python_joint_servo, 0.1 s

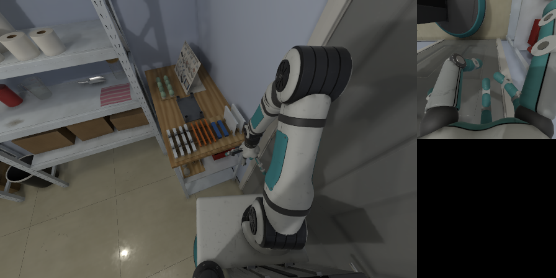R joints 6 30 133 -14 21 44, 413 -61 149, -6 -8 -100, 79 -61 0, 32, tips 0 -26 146, 112 -36 130, 13 19 146, -14 18 146, -112 -36 130. Torso joints 857. Base. Camera 14 182 952, 57 -3 -82, -6 -100 0
arm.servo_j([0.113, 0.515, 2.313, -0.236, 0.373, 0.770])
arm.gripper.move(0.032)
arm.move_thumb(0.000, -0.026, 0.146)
arm.move_index(0.112, -0.036, 0.130)
arm.move_middle(0.013, 0.019, 0.146)
arm.move_ring(-0.014, 0.018, 0.146)
arm.move_little(-0.112, -0.036, 0.130)
torso.move(0.857)
base.move(0.000, 0.000, 0.000)

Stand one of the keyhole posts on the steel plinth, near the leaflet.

arm.gripper.move(0.024)
arm.move_thumb(0.000, -0.020, 0.143)
arm.move_index(0.109, -0.036, 0.132)
arm.move_middle(0.009, 0.014, 0.143)
arm.move_ring(-0.010, 0.013, 0.143)
arm.move_little(-0.109, -0.036, 0.132)
